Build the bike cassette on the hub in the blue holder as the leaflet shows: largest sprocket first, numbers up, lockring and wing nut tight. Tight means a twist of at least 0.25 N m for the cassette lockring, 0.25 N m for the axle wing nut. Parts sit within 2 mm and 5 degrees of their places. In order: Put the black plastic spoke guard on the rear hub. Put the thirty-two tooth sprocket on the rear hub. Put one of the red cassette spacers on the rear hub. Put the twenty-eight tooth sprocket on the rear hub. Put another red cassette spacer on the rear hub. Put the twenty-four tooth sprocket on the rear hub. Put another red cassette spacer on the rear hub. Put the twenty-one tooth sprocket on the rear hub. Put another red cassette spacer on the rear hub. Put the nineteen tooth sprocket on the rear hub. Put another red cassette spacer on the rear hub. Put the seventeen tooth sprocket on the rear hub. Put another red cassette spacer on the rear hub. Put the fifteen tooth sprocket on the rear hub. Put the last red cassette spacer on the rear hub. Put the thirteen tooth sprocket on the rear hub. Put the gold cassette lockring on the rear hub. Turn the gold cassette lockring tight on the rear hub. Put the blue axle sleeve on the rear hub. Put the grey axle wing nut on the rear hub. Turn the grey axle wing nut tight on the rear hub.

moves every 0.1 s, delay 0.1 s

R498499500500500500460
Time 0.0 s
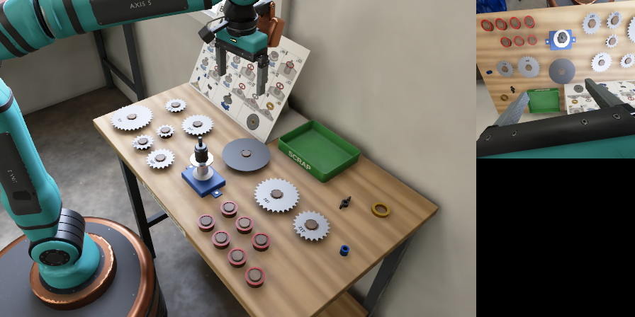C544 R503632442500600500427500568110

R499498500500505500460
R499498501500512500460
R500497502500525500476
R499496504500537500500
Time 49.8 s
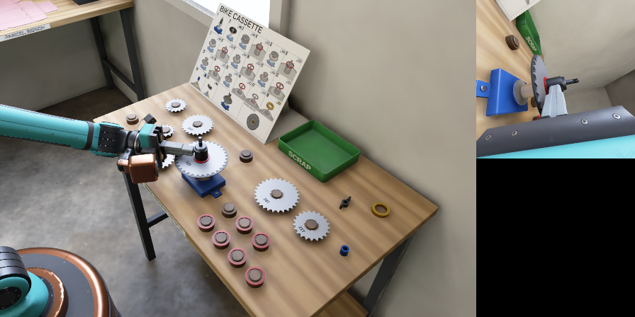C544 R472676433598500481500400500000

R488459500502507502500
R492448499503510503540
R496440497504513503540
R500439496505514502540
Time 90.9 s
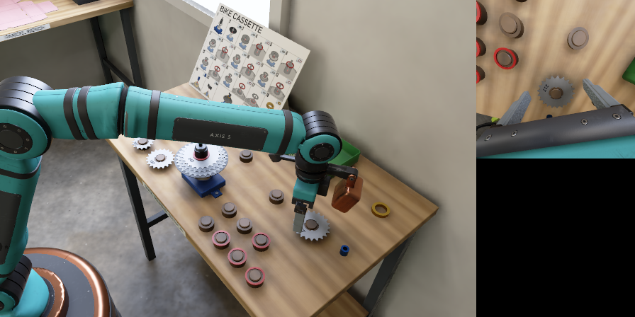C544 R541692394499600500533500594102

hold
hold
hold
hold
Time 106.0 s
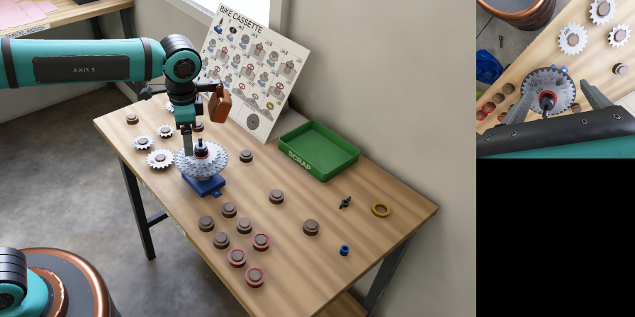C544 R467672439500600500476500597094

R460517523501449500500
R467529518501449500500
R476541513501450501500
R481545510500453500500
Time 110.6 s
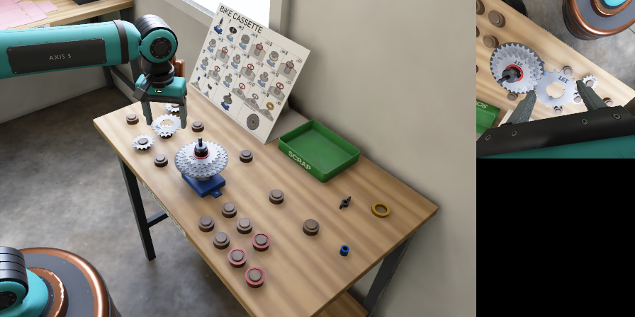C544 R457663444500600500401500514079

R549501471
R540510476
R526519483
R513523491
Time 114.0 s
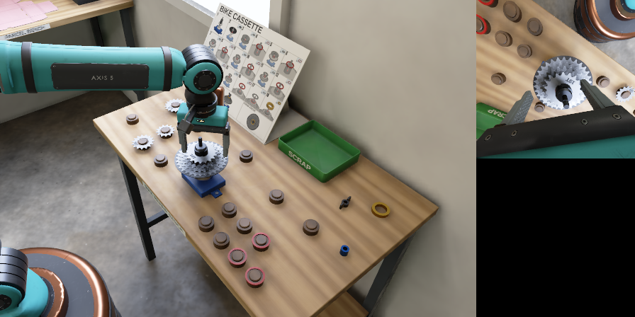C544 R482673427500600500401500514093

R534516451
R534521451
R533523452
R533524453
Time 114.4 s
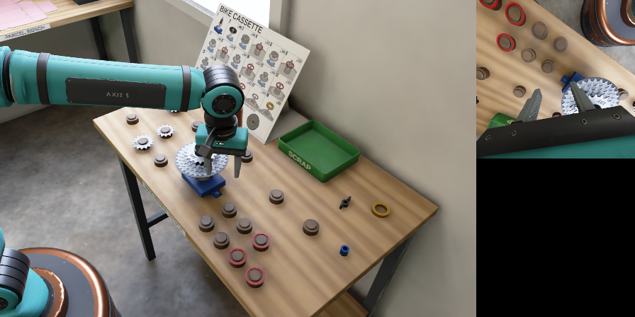C544 R494677410500600500401500514056

R533524453
R532524453
R532524454
R527521460
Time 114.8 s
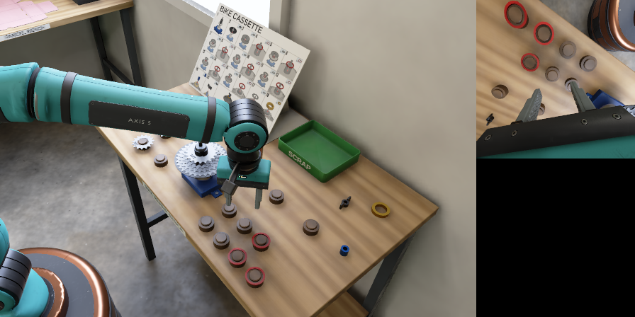C544 R506686394500600500401500514056

R521516469
R513509480
hold
hold
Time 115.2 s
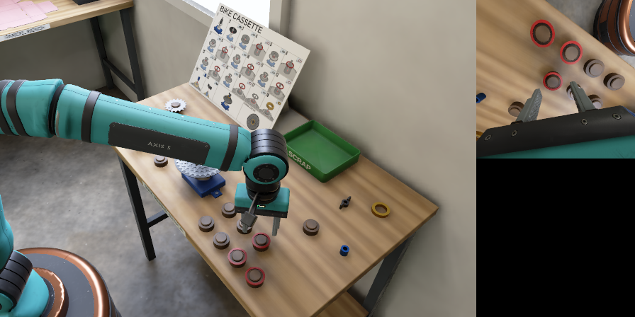C544 R514693382500600500401500514056

hold
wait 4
R499502500
R499505500500501500500
R499512500
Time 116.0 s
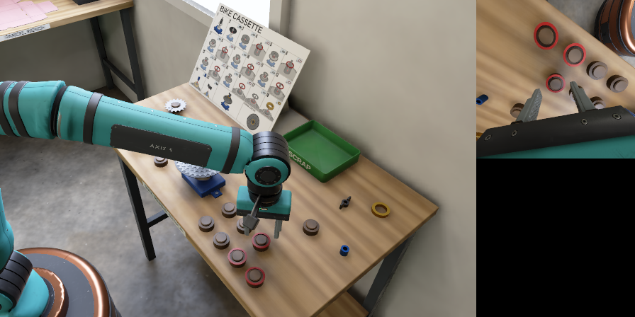C544 R515693381500600500401500514056

R498515499
R498515499
R498511499
R499505500
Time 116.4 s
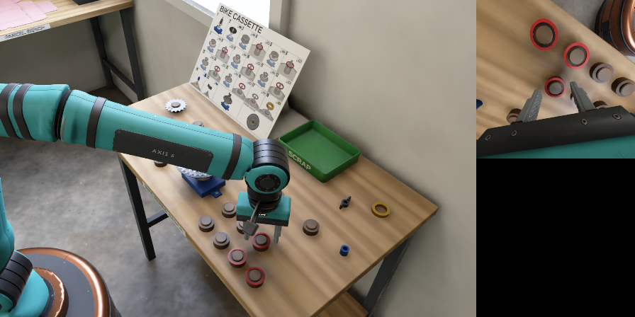C544 R514698381500600500401500515056

hold
hold
R499499500500500500460
R499499500500500500460
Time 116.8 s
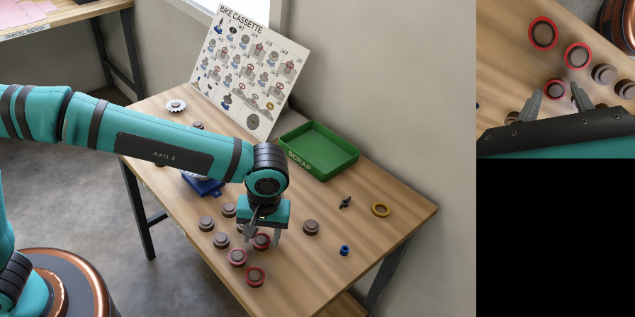C544 R514700381500600500401500515056

R499499500500500500460
R499498500500500500490
R499497500500500500490
R499493500500500500490
R498486501
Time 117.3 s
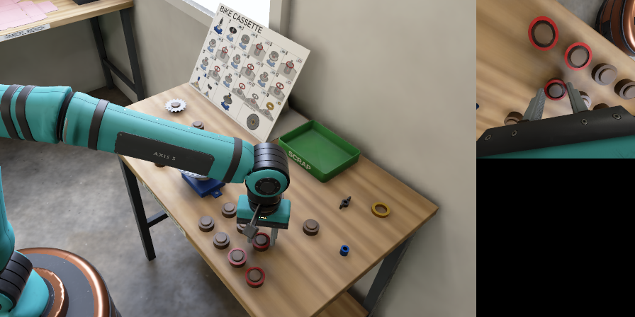C544 R515700381500600500401500515042

R495475505
R491467511
R483462522
R475461533
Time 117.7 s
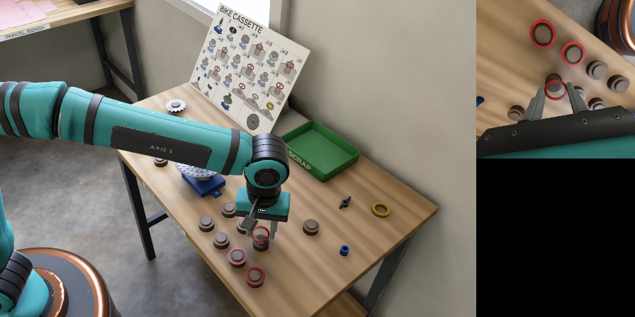C544 R514693382500600500401500515042

R469461542
R466462545
R465463546
R465463547
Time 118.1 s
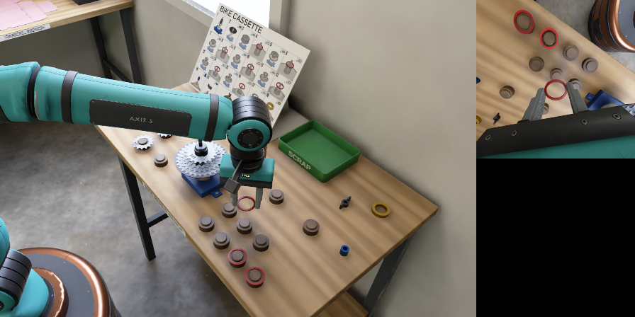C544 R504680395500600499401500515042

R465463547
R465463547
R464468548
R464476549
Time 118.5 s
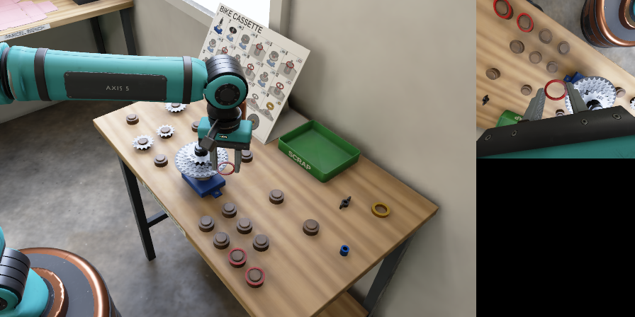C544 R493668412500600499401500515042

R466489547
R469501542
R478516529
R486525517
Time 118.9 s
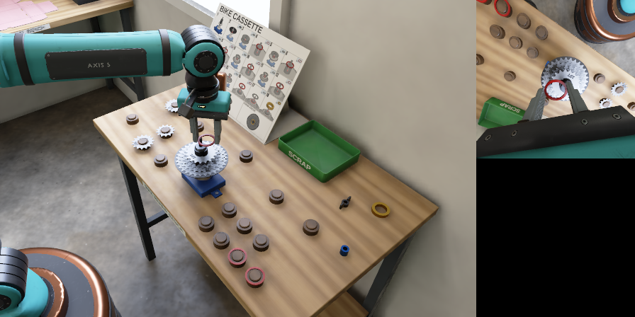C544 R481662428500600499401500515042

R494527506
R497521502
R499511500
R499504500
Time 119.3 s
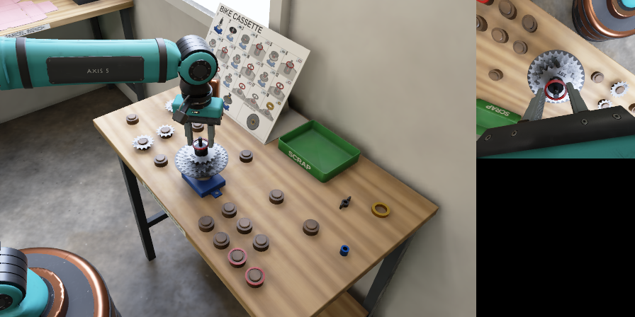C544 R478671432500600500401500515042

hold
hold
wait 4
R499500499
R499504499
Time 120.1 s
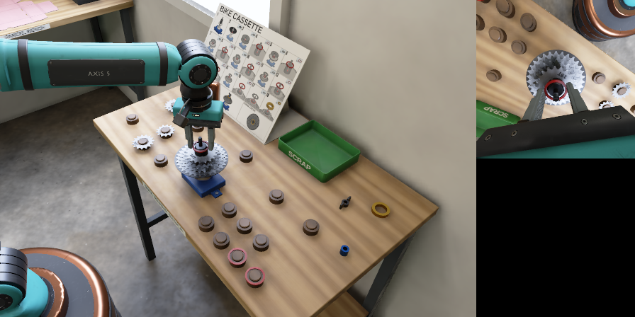C544 R478672432500600500401500515042

R499508499
R498509500
R499508500
R499505500
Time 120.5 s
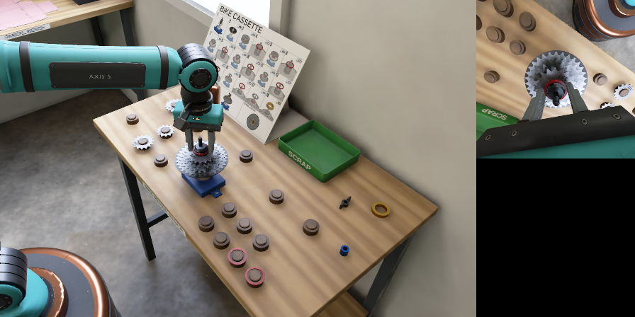C544 R478675432500600500401500515042

hold
hold
hold
R499498499500499500513
hold
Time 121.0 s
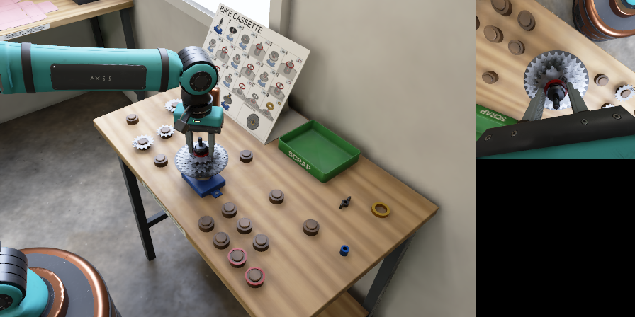C544 R478676432500600500401500515042

hold
hold
R498498501
R498494502
R497489505
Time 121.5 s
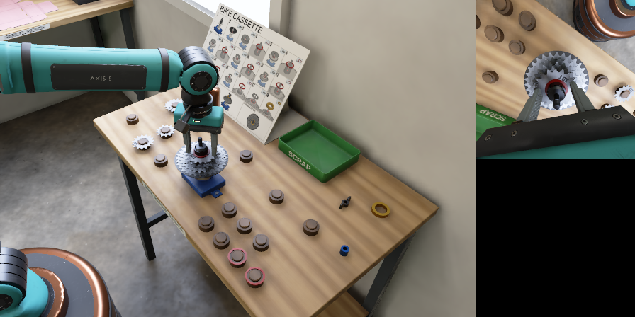C544 R478676432499600500401499514055

R493488515
R489491528500500500531
R484500543
R481508552
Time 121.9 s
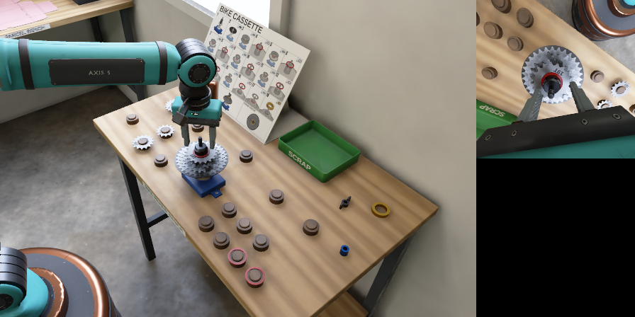C544 R476673437500600500401500514058

R479514557
R478515558
R478515558
R479514558
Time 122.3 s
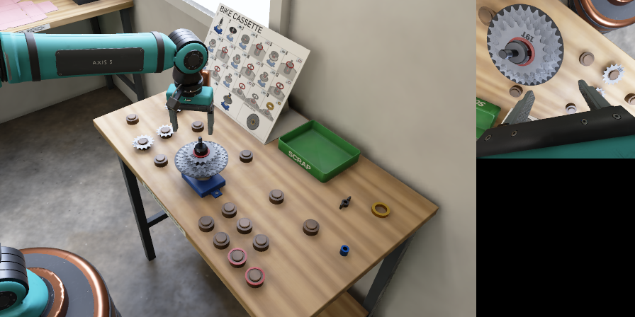C544 R470677456500600499401500514086

R479515559
R479514559
R478515559
R479515558
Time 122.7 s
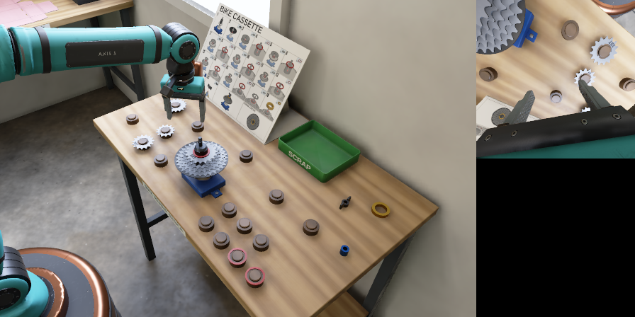C544 R463682476500600499401500514086

R479515558
R479515558
R479514558
R480514554
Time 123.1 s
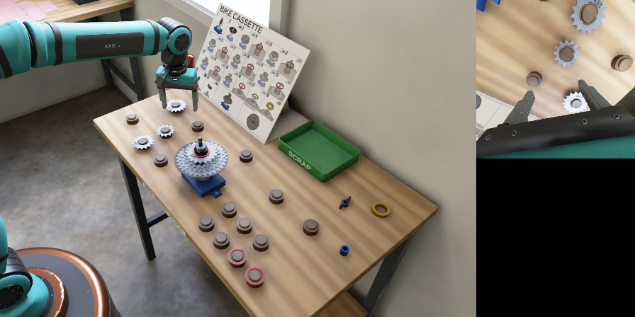C544 R456688497500600499401500514086

R484511544
R489507531
R494503517
hold
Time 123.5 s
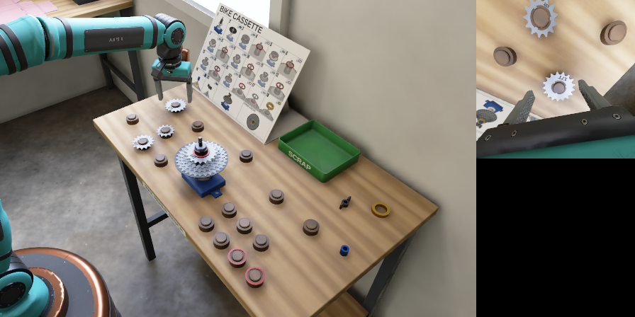C544 R450693513500600499401500514086

hold
hold
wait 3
R499502499
R499506499501501499500
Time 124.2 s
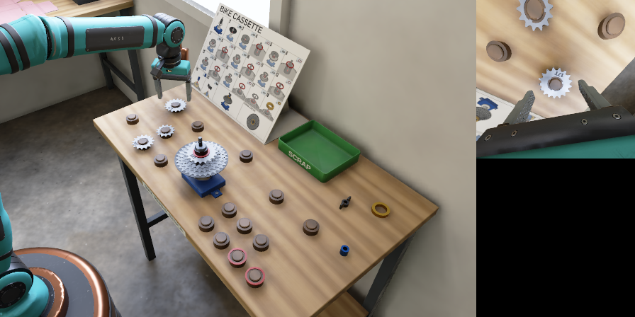C544 R450693515499600500401500514086

R499512499
R500516500
R500516500
R500512500
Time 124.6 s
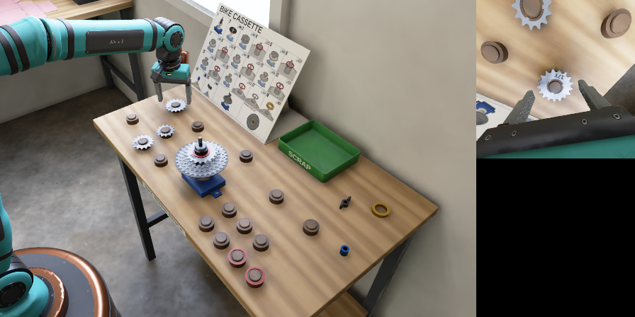C544 R450697515500600500401500515086

hold
hold
R499499499
R500499499500500500460
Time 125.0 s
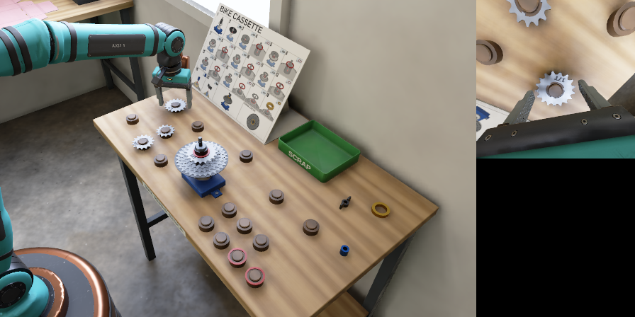C544 R450700515500600500401500515086

R500499499500500500460
R500499499500500500460
R499499499500500500490
R499496499500500500490
R499491499500500500490
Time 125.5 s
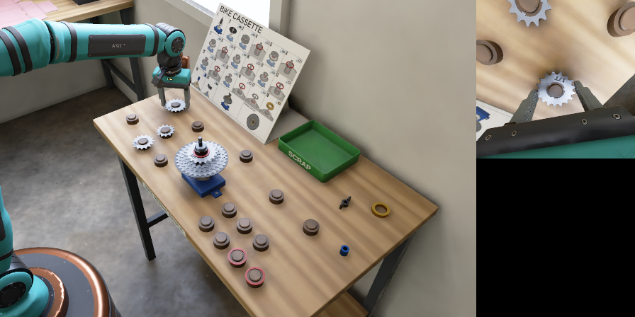C544 R450700515500600500401500515071

R500482497
R502473492
R506468481500501500500
R511467467500502500500
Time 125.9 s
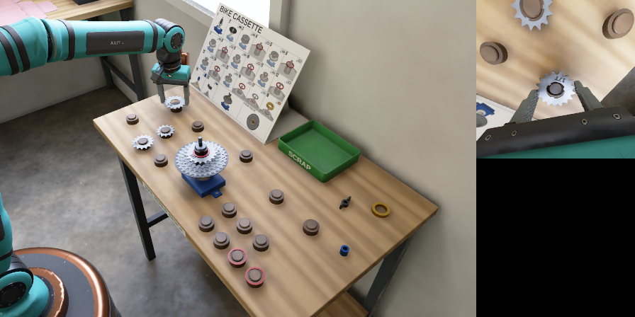C544 R450695514500600500401500515071

R515469454500503500500
R517470446500504500500
R519471444499504500500
R519471443499504500500
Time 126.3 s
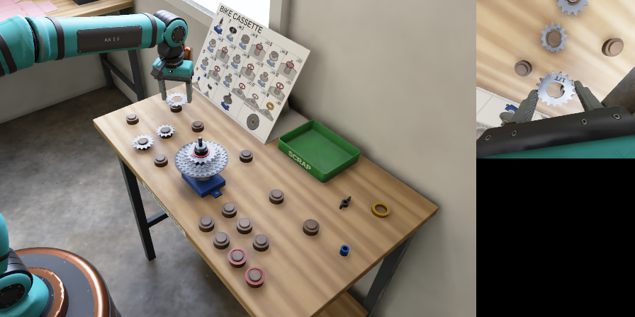C544 R455685501500600501402500518071

R519472443499504500500
R519472442499504500500
R519471442499504499500
R519471443499504499500
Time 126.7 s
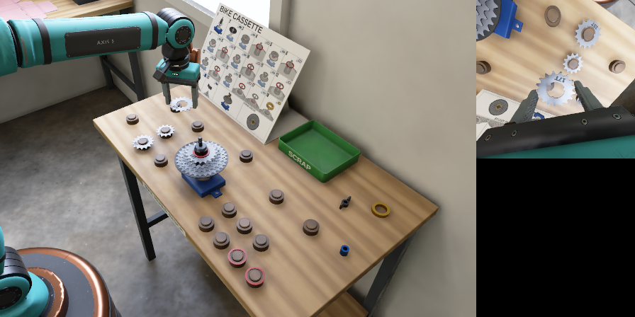C544 R461675481500600501403499523071

R519472443500504499500
R518473443500504500500
R519478441499504500500
R519484440499503500500
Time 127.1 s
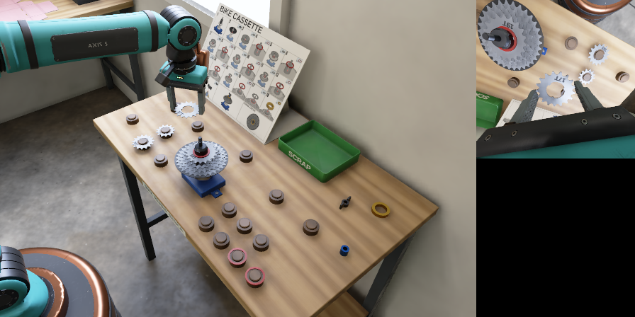C544 R468666461500600501404500528071

R520492441499503500500
R518499444499503500500
R515508454499503499500
R510518469499502499500
